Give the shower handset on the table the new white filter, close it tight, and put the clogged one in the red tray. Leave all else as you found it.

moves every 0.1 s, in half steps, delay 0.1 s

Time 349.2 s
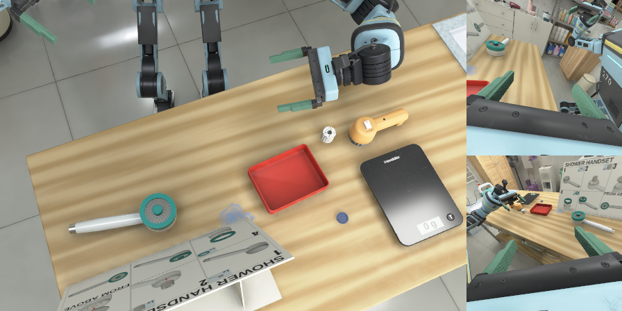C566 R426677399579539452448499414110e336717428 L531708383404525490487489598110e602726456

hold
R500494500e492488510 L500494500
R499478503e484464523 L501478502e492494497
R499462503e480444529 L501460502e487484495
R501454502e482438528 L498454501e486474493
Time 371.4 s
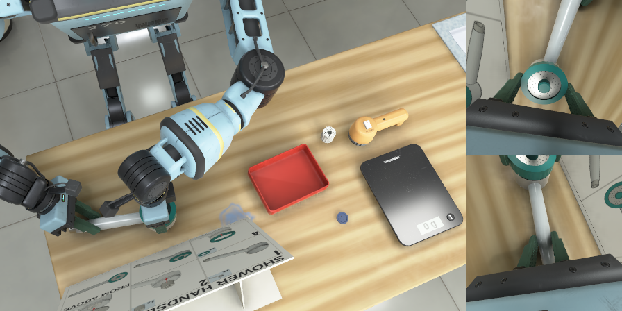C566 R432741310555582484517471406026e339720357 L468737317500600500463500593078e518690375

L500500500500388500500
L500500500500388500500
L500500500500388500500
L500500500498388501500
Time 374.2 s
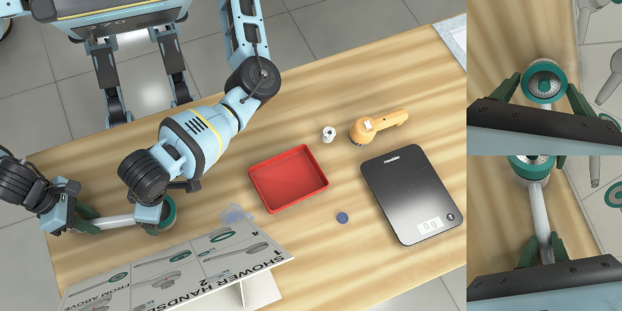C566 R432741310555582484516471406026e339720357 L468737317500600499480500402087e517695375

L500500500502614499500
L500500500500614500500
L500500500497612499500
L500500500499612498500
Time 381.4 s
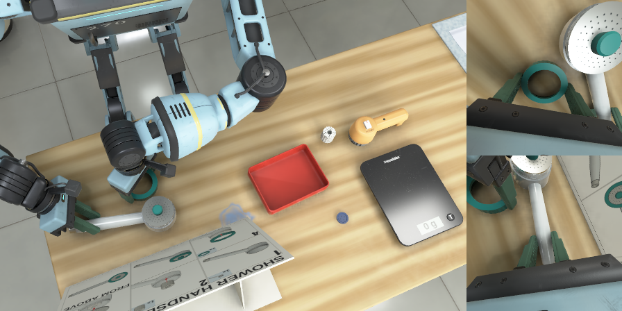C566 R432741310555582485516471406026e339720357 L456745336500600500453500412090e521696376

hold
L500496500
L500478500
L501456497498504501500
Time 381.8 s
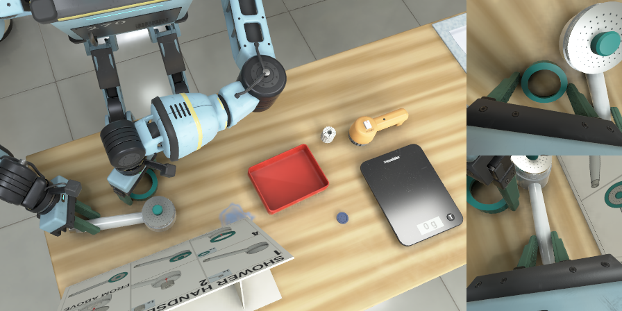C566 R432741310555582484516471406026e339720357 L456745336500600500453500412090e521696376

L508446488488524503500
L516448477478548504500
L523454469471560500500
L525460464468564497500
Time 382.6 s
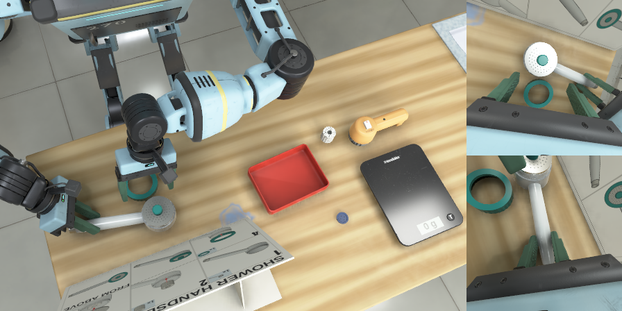C566 R432741310555582484516471406026e339720357 L464728324492594467407482469090e533686379

L519494465465556481500
L513498470467552480500
L508502479472542482500
L504502485478530486500e518494510
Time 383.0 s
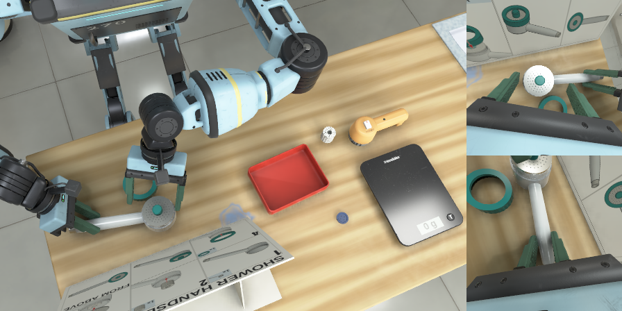C566 R432741310555582484516471406026e339720357 L468727317488585448401493512090e540686382

L501502493488516492500
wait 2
L500500500500500500500
L500502500500500500460
L501514497500500500460
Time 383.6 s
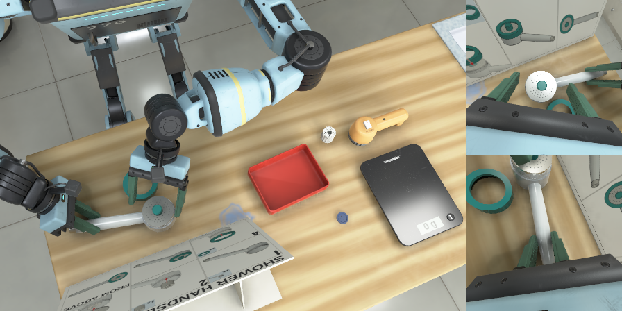C566 R432741310555582484516471406026e339720357 L468727316486581443403500523090e543685384

L501528497500500500460
L501530497500500500460
L500524500
L500514500
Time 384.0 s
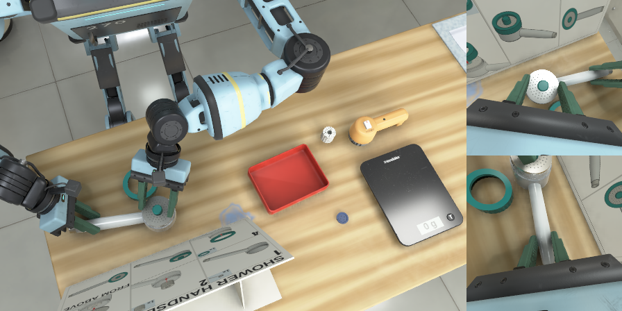C566 R432741310555582485516471406026e339720357 L468732315486581443403500523046e542688384

hold
hold
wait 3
L500500500500500500465
hold
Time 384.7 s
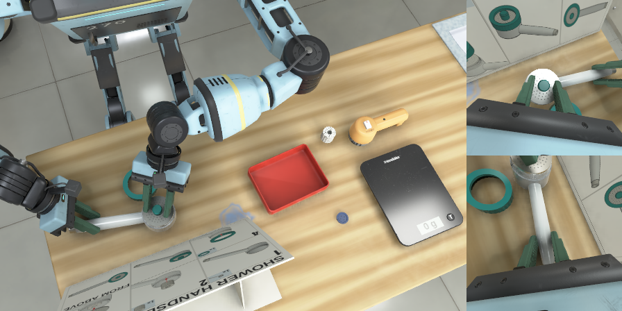C566 R432741310555582484516471406026e339720357 L468733315487581443403500523035e542689384

hold
hold
L500490500
L500474500
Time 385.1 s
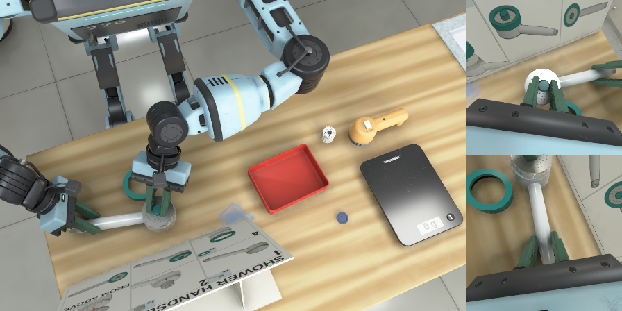C566 R432741310555582484516471406026e339720357 L468733315487581443403500523021e542689384

L522466501500496500500
L563474502500490500500
L592494504500486500500
L597522506500484500500e559508541
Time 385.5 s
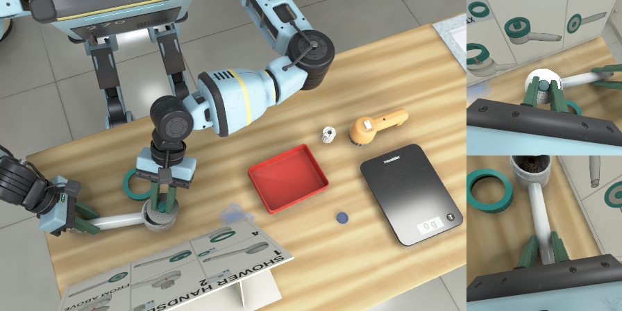C566 R432741310555582484516471406026e339720357 L474728316489581443402500520021e546686386

L575546505500486500500e545518535
L539560504500488500500e519528518
L512558501e503530505
L502542499e498522501
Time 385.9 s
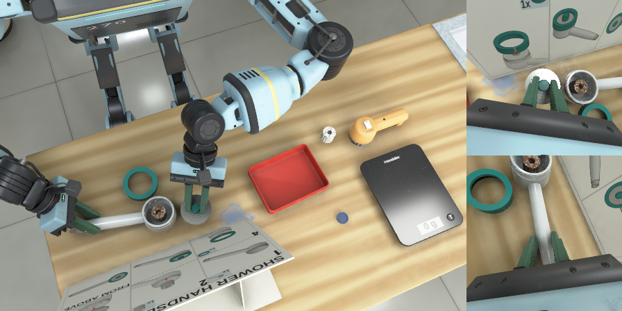C566 R432741310555582484516471406026e339720357 L490736317494581442400500509021e555690393

L500524500e501512502
L498510501
L500502500500498500500
hold
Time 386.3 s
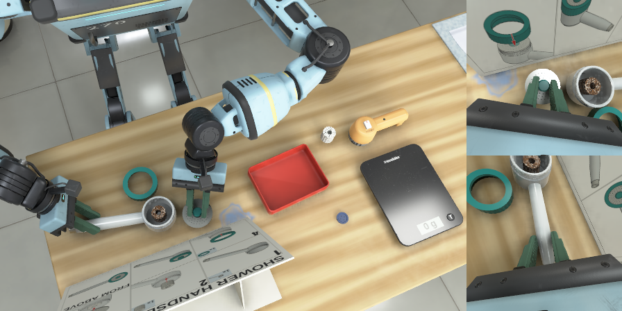C566 R432741310555582484517471406026e339720357 L490742317495581442400500509021e555693393

L500500500
L498500501500500500514
hold
hold
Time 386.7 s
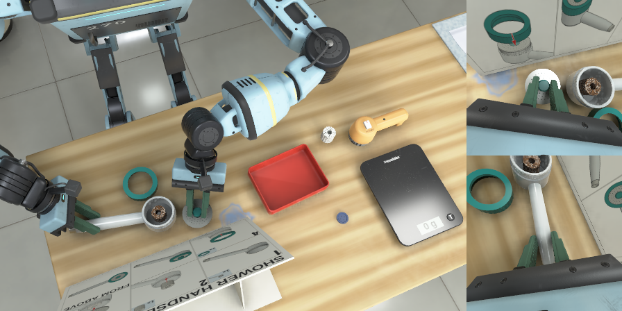C566 R432741310555582484516471406026e339720357 L490742317495581442400500508026e555693393

hold
L500490500
L502472499
L494460501508490507500
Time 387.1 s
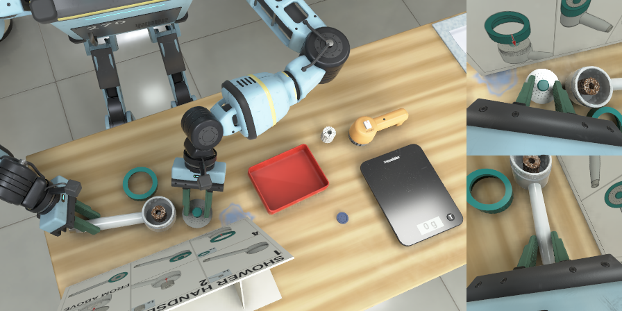C566 R432741310555582484516471406026e339720357 L490741317495581442400500508035e555693393

L480462500524470518500
L464472499535452523500
L453480499540444524500
L449486499540440521500e421484453
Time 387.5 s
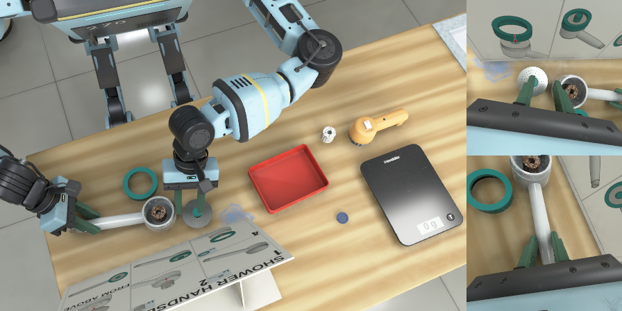C566 R432741310555582484516471406026e339720357 L484734317497590456403487481035e549690388

L446492498541438518500e413484454
L449498499541438512500
L454506501536442507500
L463506502530450504500
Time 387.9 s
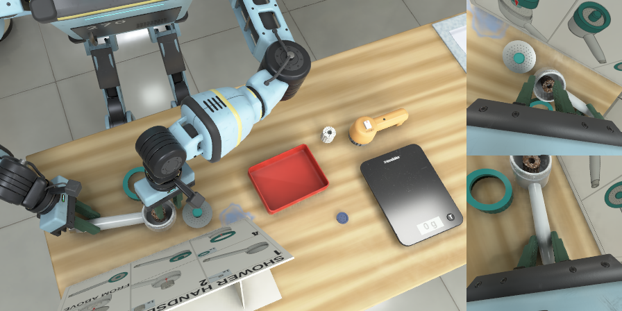C566 R432741310555582484517471406026e339720357 L473732317499599484423489437035e532687379

L475508503524458500500
L486504502517472499500
L494502501
L499500498500498500500
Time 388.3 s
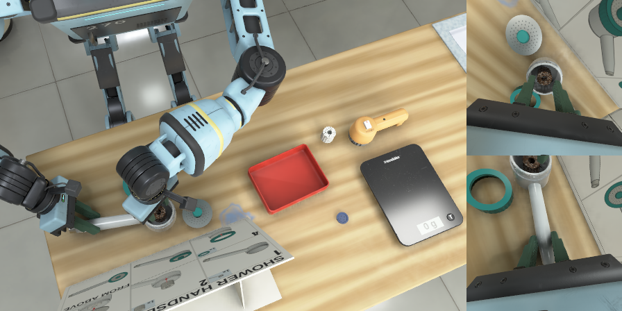C566 R432741310555582484517471406026e339720357 L468734317500600500443500418035e519687375

hold
L502500499500500500500
hold
L500500500
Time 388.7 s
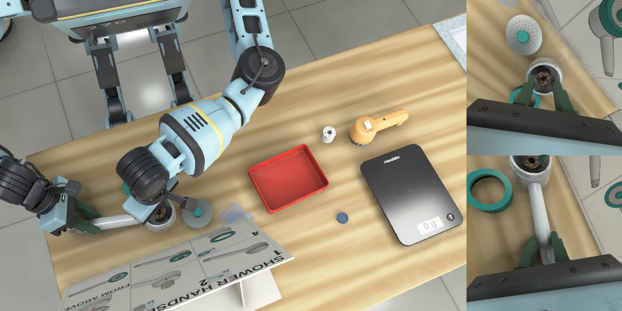C566 R432741310555582484517471406026e339720357 L469734317500600500443500418035e518687375

L498502501
L500508500
L500514500
L500520500
L500526500
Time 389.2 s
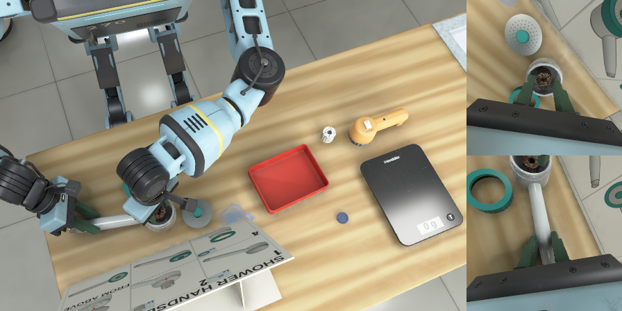C566 R432741310555582484517471406026e339720357 L468735317500600500443500418035e518688375

L500526500
L500520500
hold
hold
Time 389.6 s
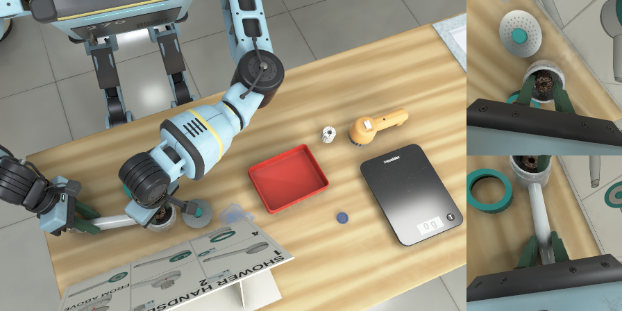C566 R432741310555582484517471406026e339720357 L468740317500600500443500418035e518690375

hold
L500500500500500500466
hold
hold
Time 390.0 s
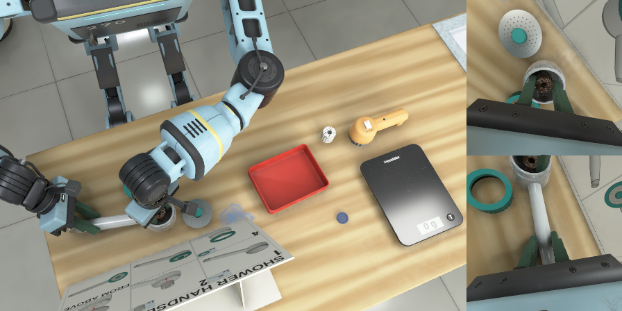C566 R432741310555582484516471406026e339720357 L468740317500600500443500418031e519691375

hold
L500492500
L500476500
L500456500
L500440500
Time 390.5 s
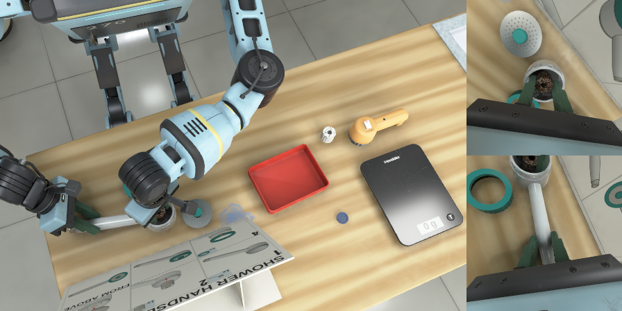C566 R432741310555582484517471406026e339720357 L468738317500600500443500418031e519689375

L515442513500496500500
L539462537500492500500
L563488555500490500500
L571508564501488502500
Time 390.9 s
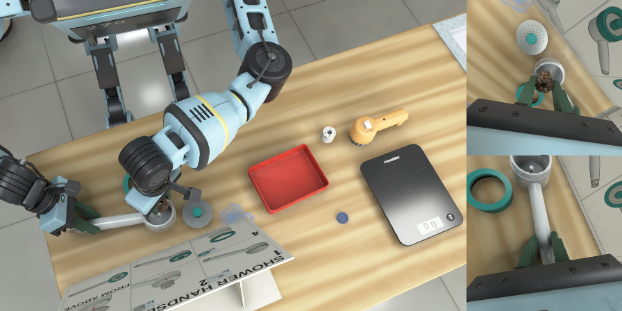C566 R432741310555582484516471406026e339720357 L472727321500600499445500416031e524684376

L570524565503488501500
L563536559503490501500
L552546551502492499500
L540548539502492499500
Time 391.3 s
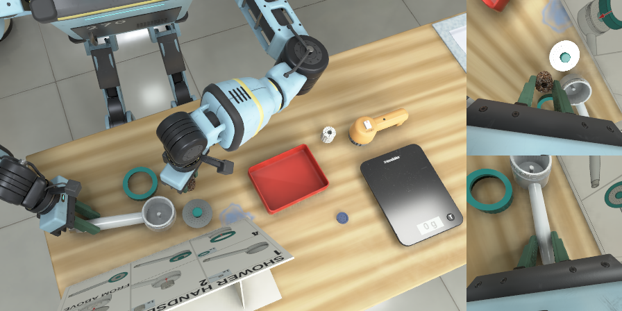C566 R432741310555582484516471406026e339720357 L486731334500600499452499412031e543689384

L524544524500494500500
L510536508
L503524501
L500512500
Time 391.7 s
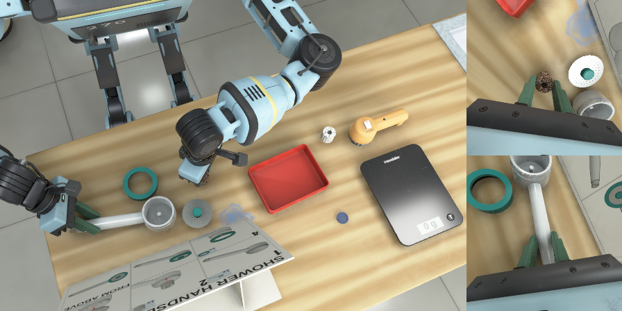C566 R432741310555582485516471406026e339720357 L492740340500600499456499410031e550695389

hold
hold
L500502500500500500521
hold
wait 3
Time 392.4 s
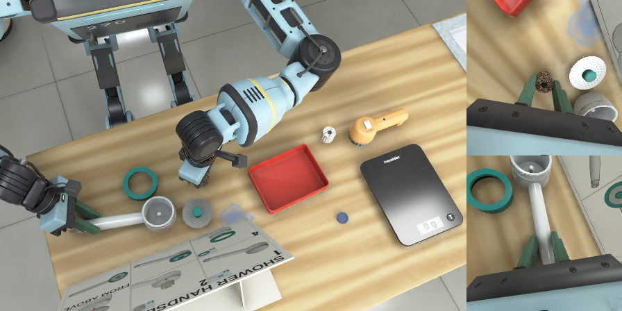C566 R432741310555582484516471406026e339720357 L492742340500600499456499410031e550695389

hold
hold
hold
L500486500
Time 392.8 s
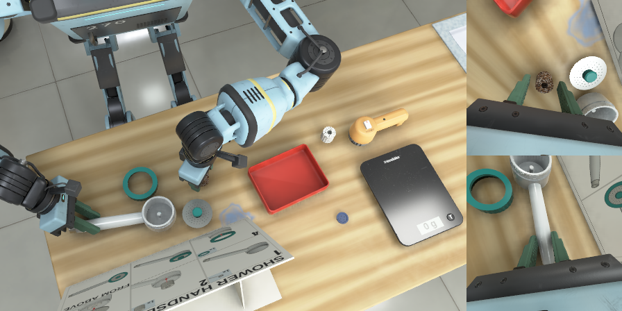C566 R432741310555582484516471406026e339720357 L492742340500600499456500410052e550695389

L500464500
L515454504490488502500
L544460509471468504500
L573468515460454505500
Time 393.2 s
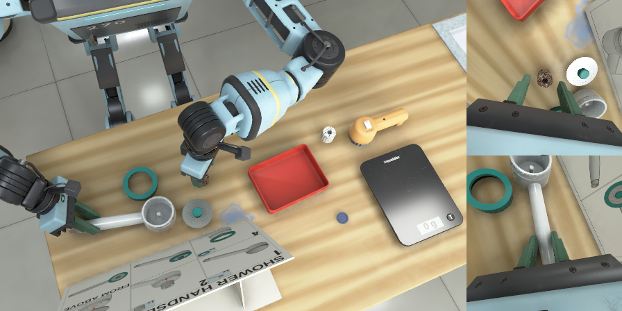C566 R432741310555582484517471406026e339720357 L494735340500600494462494408052e551693390

L591472522458448508500
L600478526464450508500e585496599
L606484530471452504500
L605490533480454505500
